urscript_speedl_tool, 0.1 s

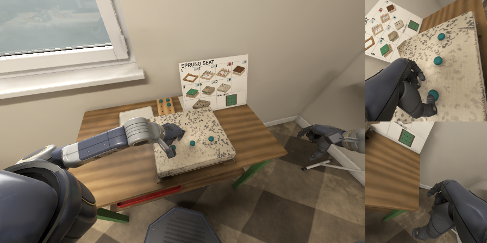R 464 446 254, -1 100 0, 13 0 99, 54, tips 15 0 124, 15 94 125, 6 44 75, -10 41 66, -21 39 59. L -33 512 303, 3 100 3, -68 5 -74, 21, tips 18 -20 110, 17 -70 108, 7 -44 74, -10 -40 66, -21 -39 59. Base. Head 11 50. Camera 611, 0 77 64, 100 0 0

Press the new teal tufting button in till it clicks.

speedl(in_tool([0.000, 0.000, 0.000, 0.00, 0.00, 0.00]), a=5) # right
rq_move(111) # right
set_thumb([0.000, 0.000, 0.000]) # right
set_index([0.000, 0.000, 0.000]) # right
set_middle([0.000, 0.000, 0.000]) # right
set_ring([0.000, 0.000, 0.000]) # right
set_little([0.000, 0.000, 0.000]) # right
speedl(in_tool([-0.001, 0.045, 0.025, 0.00, 0.00, 0.00]), a=5) # left
rq_move(205) # left
set_thumb([-0.008, -0.017, -0.013]) # left
set_index([0.000, 0.000, 0.000]) # left
set_middle([0.000, 0.000, 0.000]) # left
set_ring([0.000, 0.000, 0.000]) # left
set_little([0.000, 0.000, 0.000]) # left
set_base([0.000, 0.000, 0.00])
set_head([0.00, 0.00])
